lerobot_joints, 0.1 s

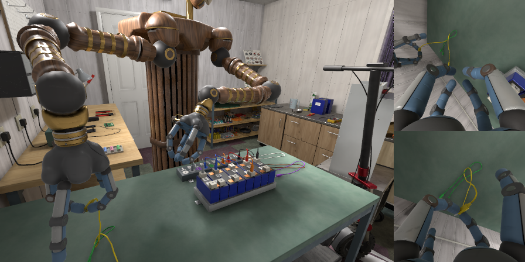R joints 99 98 -111 94 97 -68 -55, 433 -789 194, 1 -1 -100, 67 74 0, 6, tips 0 -12 162, 116 0 177, 0 13 162, -115 0 177. L joints -8 67 -91 101 45 -54 77, 412 -463 210, 9 -70 -71, -76 41 -50, 30, tips 0 25 179, 25 0 179, 0 -25 178, -25 0 179. Torso joints 439. Base. Camera 876 -893 529, -62 71 -33, 75 66 1
{"right_j1.pos": 98.7, "right_j2.pos": 98.4, "right_j3.pos": -111.2, "right_j4.pos": 93.8, "right_j5.pos": 96.6, "right_j6.pos": -67.7, "right_j7.pos": -55.1, "right_grip.pos": 3, "right_thumb_x.pos": 0.0, "right_thumb_y.pos": -12.5, "right_thumb_z.pos": 162.4, "right_index_x.pos": 116.0, "right_index_y.pos": -0.5, "right_index_z.pos": 176.8, "right_middle_x.pos": 0.3, "right_middle_y.pos": 13.2, "right_middle_z.pos": 162.5, "right_ring_x.pos": -115.3, "right_ring_y.pos": -0.1, "right_ring_z.pos": 177.0, "left_j1.pos": -8.0, "left_j2.pos": 66.9, "left_j3.pos": -90.6, "left_j4.pos": 101.4, "left_j5.pos": 44.7, "left_j6.pos": -54.1, "left_j7.pos": 77.4, "left_grip.pos": 15, "left_thumb_x.pos": 0.0, "left_thumb_y.pos": 24.8, "left_thumb_z.pos": 179.0, "left_index_x.pos": 25.0, "left_index_y.pos": 0.0, "left_index_z.pos": 178.8, "left_middle_x.pos": -0.2, "left_middle_y.pos": -25.1, "left_middle_z.pos": 178.5, "left_ring_x.pos": -25.0, "left_ring_y.pos": -0.2, "left_ring_z.pos": 178.9, "t1.pos": 439.0, "forward.pos": 0.0, "left.pos": 0.0, "turn_left.pos": 0.0}

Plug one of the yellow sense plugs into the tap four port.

{"right_j1.pos": 101.9, "right_j2.pos": 103.3, "right_j3.pos": -108.3, "right_j4.pos": 97.2, "right_j5.pos": 101.2, "right_j6.pos": -70.2, "right_j7.pos": -49.1, "right_grip.pos": 0, "right_thumb_x.pos": 0.0, "right_thumb_y.pos": -2.9, "right_thumb_z.pos": 155.2, "right_index_x.pos": 115.5, "right_index_y.pos": -0.5, "right_index_z.pos": 177.0, "right_middle_x.pos": 0.1, "right_middle_y.pos": -2.7, "right_middle_z.pos": 150.8, "right_ring_x.pos": -115.2, "right_ring_y.pos": -0.1, "right_ring_z.pos": 176.8, "left_j1.pos": -8.0, "left_j2.pos": 66.9, "left_j3.pos": -90.6, "left_j4.pos": 101.3, "left_j5.pos": 44.9, "left_j6.pos": -54.1, "left_j7.pos": 77.4, "left_grip.pos": 15, "left_thumb_x.pos": 0.0, "left_thumb_y.pos": 24.4, "left_thumb_z.pos": 179.1, "left_index_x.pos": 25.1, "left_index_y.pos": 0.0, "left_index_z.pos": 178.8, "left_middle_x.pos": 0.3, "left_middle_y.pos": -25.2, "left_middle_z.pos": 178.7, "left_ring_x.pos": -25.1, "left_ring_y.pos": -0.2, "left_ring_z.pos": 179.2, "t1.pos": 439.0, "forward.pos": 0.1, "left.pos": 0.1, "turn_left.pos": 0.0}
